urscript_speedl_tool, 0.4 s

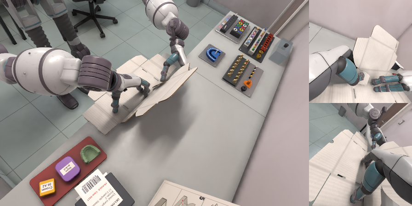R 12 629 386, 16 98 -15, 73 -2 69, 119, tips 21 -14 151, 31 130 153, 6 131 154. L 159 596 478, -56 47 -68, -77 0 64, 12, tips 22 -44 150, 30 -77 153, 6 -78 153. Base. Camera 1498, 15 85 51, 98 -18 0

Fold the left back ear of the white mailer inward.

speedl(in_tool([0.000, 0.000, 0.000, 0.00, 0.00, 0.00]), a=5) # right
rq_move(23) # right
set_thumb([0.001, -0.001, -0.002]) # right
set_index([0.000, 0.000, 0.000]) # right
set_middle([0.000, -0.002, 0.001]) # right
speedl(in_tool([-0.024, 0.020, -0.045, -0.13, -0.06, 0.07]), a=5) # left
rq_move(224) # left
set_thumb([0.000, 0.000, 0.000]) # left
set_index([0.000, -0.002, 0.000]) # left
set_middle([0.000, 0.000, 0.000]) # left
set_base([0.000, 0.000, 0.000])
